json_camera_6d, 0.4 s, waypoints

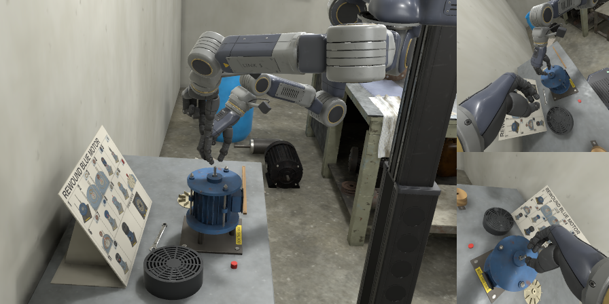R -36 16 1459, -8 91 41, -87 13 -47, 16, tips 15 31 125, 23 62 125, 6 61 125, -10 40 66, -22 39 60. L -49 -49 1210, -5 90 43, 14 43 -89, 3, tips 15 -38 125, 23 -55 125, 6 -56 125, -10 -40 66, -21 -39 59. Base. Camera 898, 5 -90 -43
{"right": {"position": [-0.036, 0.016, 1.459], "rotation": [0.482, 0.396, -0.782, -0.872, 0.132, -0.471], "gripper": 0.016, "thumb": [0.015, 0.031, 0.125], "index": [0.023, 0.062, 0.125], "middle": [0.006, 0.061, 0.125], "ring": [-0.010, 0.040, 0.066], "little": [-0.022, 0.039, 0.060]}, "left": {"position": [-0.049, -0.049, 1.210], "rotation": [0.989, -0.013, 0.151, 0.141, 0.430, -0.892], "gripper": 0.003, "thumb": [0.015, -0.038, 0.125], "index": [0.023, -0.055, 0.125], "middle": [0.006, -0.056, 0.125], "ring": [-0.010, -0.040, 0.066], "little": [-0.021, -0.039, 0.059]}, "base": [0.000, 0.000, 0.000]}

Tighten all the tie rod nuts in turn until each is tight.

{"right": {"position": [-0.036, 0.017, 1.460], "rotation": [0.482, 0.396, -0.781, -0.872, 0.132, -0.471], "gripper": 0.064, "thumb": [0.016, -0.008, 0.124], "index": [0.017, 0.105, 0.124], "middle": [0.006, 0.044, 0.077], "ring": [-0.010, 0.040, 0.066], "little": [-0.021, 0.039, 0.060]}, "left": {"position": [-0.049, -0.049, 1.210], "rotation": [0.989, -0.013, 0.151, 0.141, 0.430, -0.892], "gripper": 0.003, "thumb": [0.015, -0.038, 0.125], "index": [0.023, -0.055, 0.125], "middle": [0.006, -0.057, 0.125], "ring": [-0.010, -0.040, 0.066], "little": [-0.021, -0.039, 0.059]}, "base": [0.000, 0.000, 0.000]}
